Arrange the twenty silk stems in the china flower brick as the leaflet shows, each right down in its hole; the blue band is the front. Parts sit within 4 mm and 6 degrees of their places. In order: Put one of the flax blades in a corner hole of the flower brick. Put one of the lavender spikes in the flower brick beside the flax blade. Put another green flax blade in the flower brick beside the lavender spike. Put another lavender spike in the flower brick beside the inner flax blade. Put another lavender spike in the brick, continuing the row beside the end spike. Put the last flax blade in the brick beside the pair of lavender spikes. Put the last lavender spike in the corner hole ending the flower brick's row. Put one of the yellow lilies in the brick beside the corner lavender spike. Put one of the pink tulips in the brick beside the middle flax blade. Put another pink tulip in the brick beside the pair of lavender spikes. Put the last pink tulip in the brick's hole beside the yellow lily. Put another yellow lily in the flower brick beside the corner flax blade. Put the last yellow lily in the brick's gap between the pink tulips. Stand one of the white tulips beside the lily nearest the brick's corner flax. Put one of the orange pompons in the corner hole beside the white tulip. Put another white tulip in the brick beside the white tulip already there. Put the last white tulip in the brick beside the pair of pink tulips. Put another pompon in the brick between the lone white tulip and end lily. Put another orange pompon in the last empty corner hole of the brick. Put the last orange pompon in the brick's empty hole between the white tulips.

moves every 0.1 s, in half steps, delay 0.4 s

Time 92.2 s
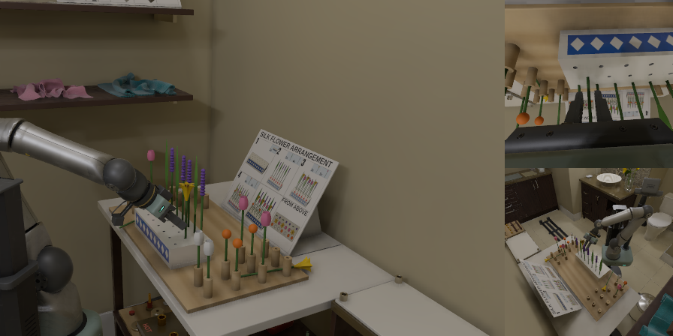C518 R457632553558571541442500582018e334570534

R460482590495500507503e466528532
R462482597495502507500e471526529
R465484600495502507500e479522531
R465486600497502507500e484520530
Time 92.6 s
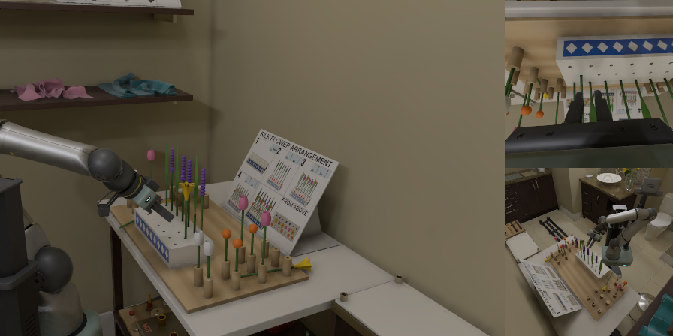C518 R448626555557572540442500582018e325576538

R464486602497502507503e490516530
R464486602497500507500e494514530
R464488602497500507500e496514531
R462488601498502506500e497514533
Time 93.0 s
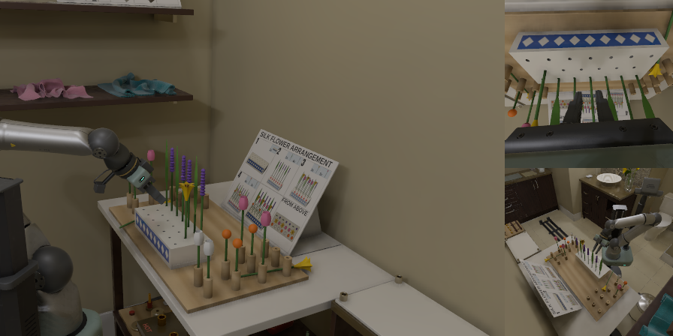C518 R440622575553577536443501582021e318582545

R460490600498502506500e499512534
R461492599498502506500e503512536
R458496600498502506500e504514538
R456500599498502506500e503516540
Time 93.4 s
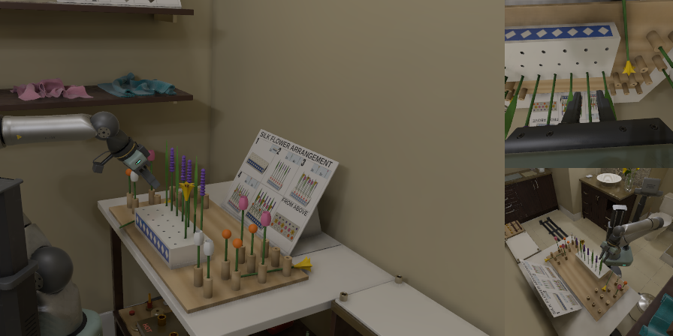C518 R431619597550581533445500583024e317586553

R457504597499502504500e503518540
R460508596499502502500e503522542
R468516586e503522540
R484524567502502501500
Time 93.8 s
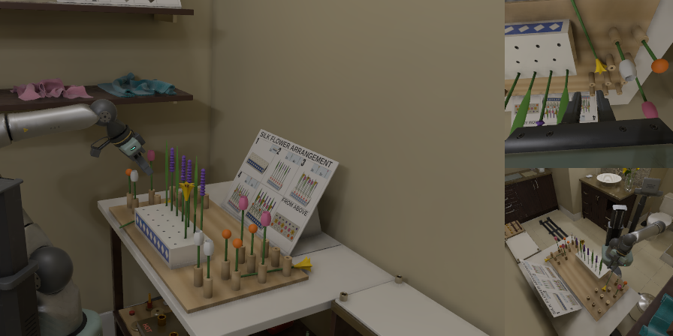C518 R422618619547583529447500585024e317589561

R506530545
R524536531
R532536521
R528530516
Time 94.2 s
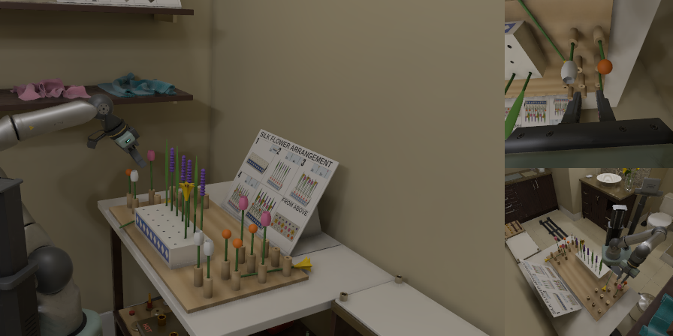C518 R413620640546585527448501586024e317594571

R516518509
R507506503500500500500
hold
R500500500
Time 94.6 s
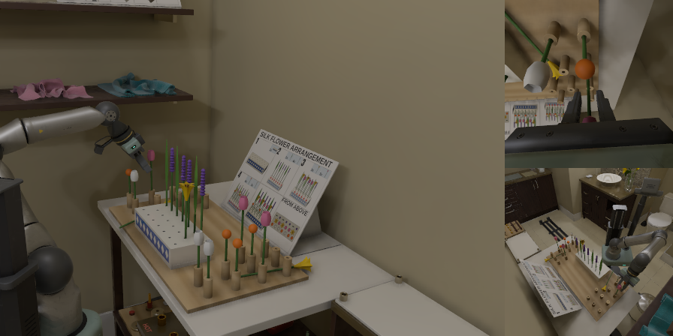C518 R417628648546584527449500586024e320595577

hold
R500500500500500500476
hold
hold
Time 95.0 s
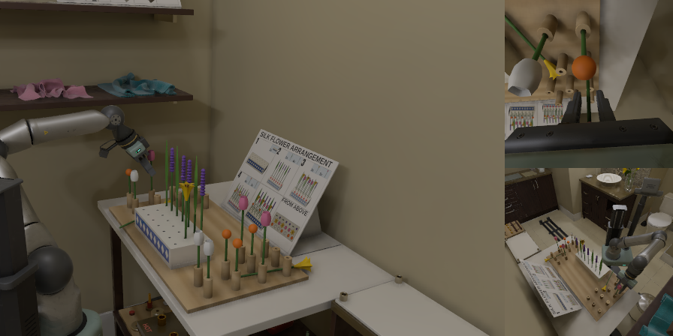C518 R419630649546584527449500586024e322595578

hold
R500494500
R500484500
R500468500e504498501
R500456500e508494501
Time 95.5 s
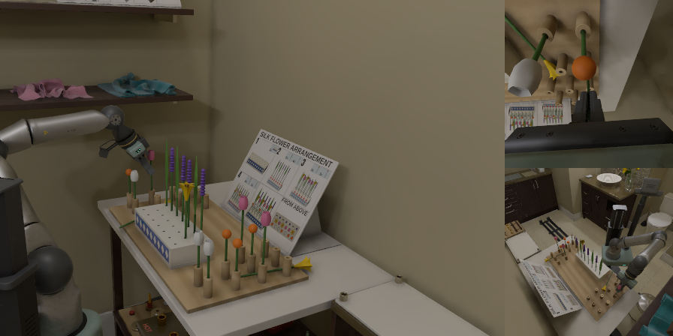C518 R419630649546584527449500586001e322595578

R500444500e513486499
R501434498e518482498
R501446492
R506472479
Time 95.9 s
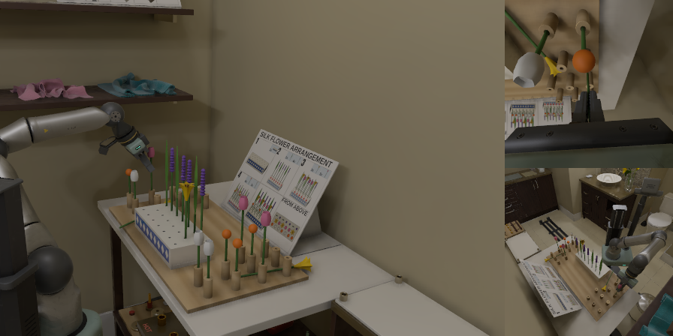C518 R419626649546584527449500586003e322595578

R514488458
R520490433
R522488412e488482459
R521488403e487486458
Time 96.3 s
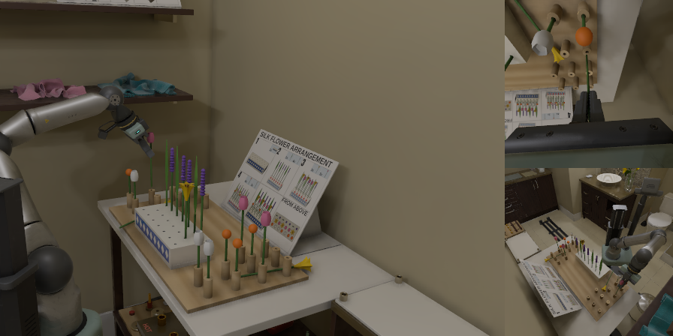C518 R420614648546585527449500586003e326591578

R518488402e487488458
R514486400e485490457
R516484401e490488461
R526486403e500486468
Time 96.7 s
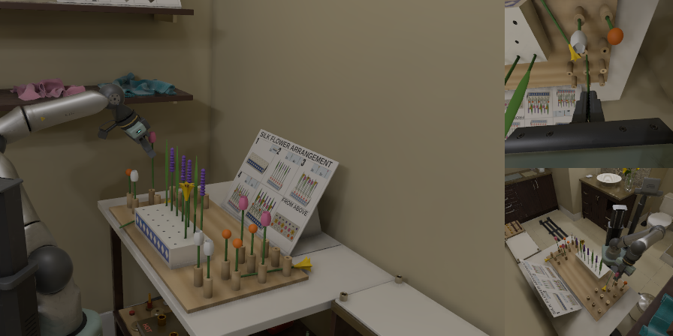C518 R424611635546584528449500586003e324587571

R536492409e510482476
R546496417e520478482
R544500433e522478487
R533502455e518484492
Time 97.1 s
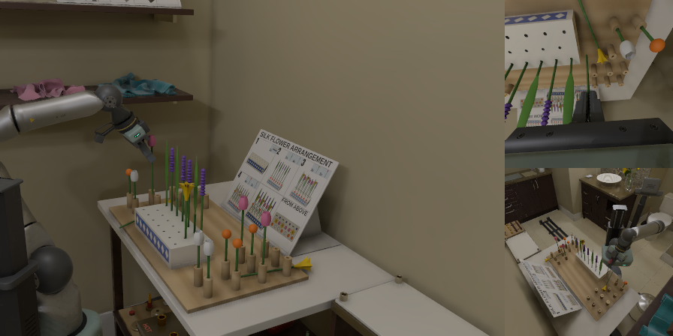C518 R427608613546584528449500586003e321585561

R518510477e510494497
R508522490
R501524498
R499518502
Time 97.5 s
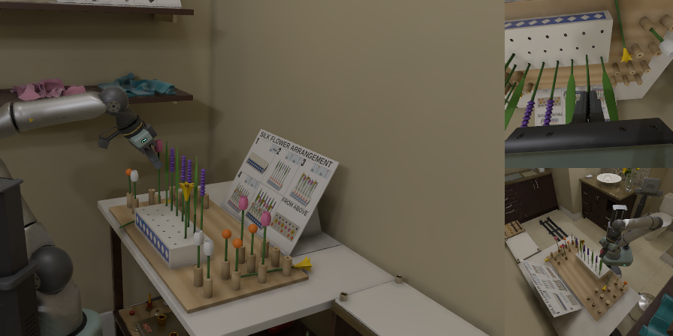C518 R436607595546585528449499586003e325580556

R499510502
hold
hold
R500500500
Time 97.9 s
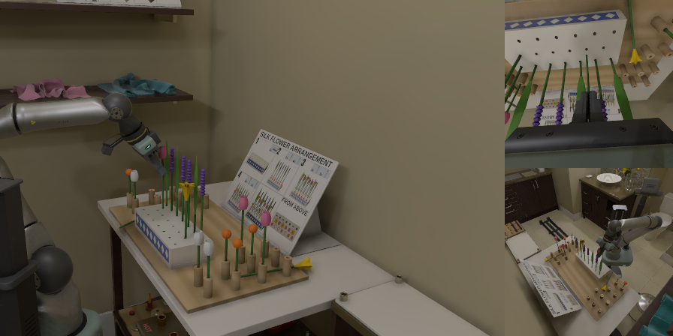C518 R439610592546584527449500586003e326580556

hold
R500504500
R498510499
R498518499
R498522499
R500530500e496504505
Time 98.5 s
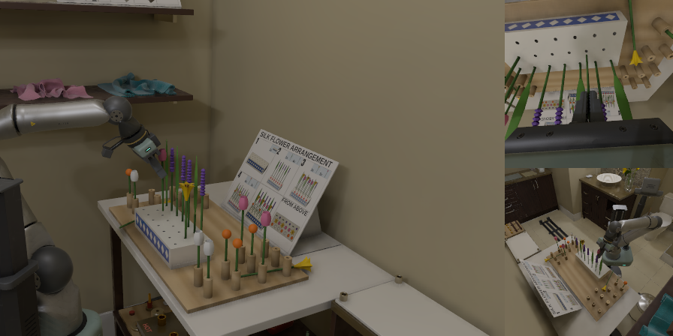C518 R439612592546585527449500586003e325580555

R500540500e496504505
R500544500e496504500
R500540500e496502499
R500532500e498502499
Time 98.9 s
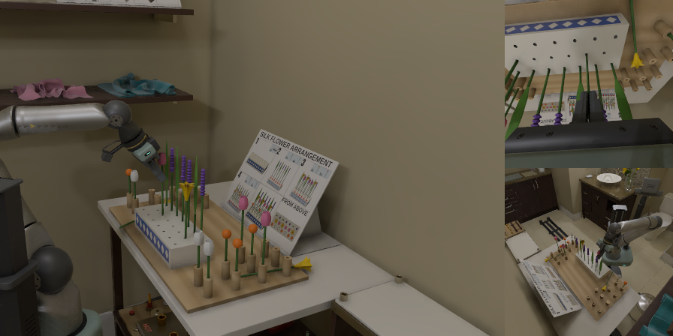C518 R439615592546585527449500586003e325580555

R500520500e500502500
R498510499
hold
R500502500
